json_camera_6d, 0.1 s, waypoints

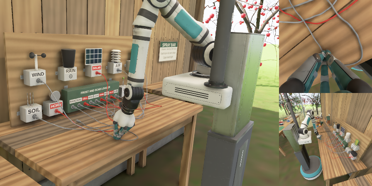R -102 206 1170, -31 83 46, 73 52 -44, 0, tips 0 -7 150, 8 -4 151, 3 3 149, -6 2 150, -9 -6 152. Base. Camera 514, 6 -97 -25
{"arm": {"position": [-0.102, 0.206, 1.170], "rotation": [0.607, -0.197, 0.769, 0.731, 0.519, -0.444], "gripper": 0.000, "thumb": [0.000, -0.007, 0.150], "index": [0.008, -0.004, 0.151], "middle": [0.003, 0.003, 0.149], "ring": [-0.006, 0.002, 0.150], "little": [-0.009, -0.006, 0.152]}, "base": [0.000, 0.000, 0.000]}

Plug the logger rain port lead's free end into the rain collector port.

{"arm": {"position": [-0.100, 0.196, 1.167], "rotation": [0.608, -0.201, 0.768, 0.734, 0.512, -0.447], "gripper": 0.063, "thumb": [0.000, 0.030, 0.119], "index": [-0.043, 0.014, 0.104], "middle": [-0.026, -0.036, 0.104], "ring": [0.026, -0.036, 0.105], "little": [0.042, 0.016, 0.103]}, "base": [0.000, 0.000, -0.001]}
